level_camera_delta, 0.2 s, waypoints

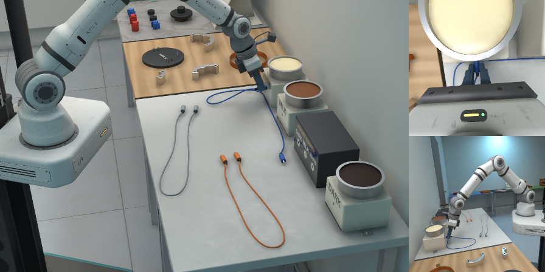R 147 1020 1898, 34 94 6, 19 -1 -98, 13. Base. Camera 1074, -2 54 84, 100 3 0

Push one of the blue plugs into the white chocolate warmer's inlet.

R499500500500501500520 B500500500
